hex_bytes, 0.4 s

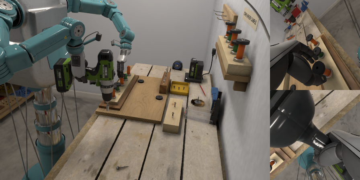R -190 391 922, 9 68 73, -9 74 -67, 0, tips 14 58 109, 21 44 88, 5 37 78. L -61 519 1272, 0 100 -1, 10 1 99, 48, tips 15 -16 125, 22 -78 126, 4 -79 125. Base. Camera 648, 1 44 90, 100 -3 0

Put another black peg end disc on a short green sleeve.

800800800800800800FFF8008008008008008008008008007E57F07D77FE8017C77A0800800800800800800800800800800800800
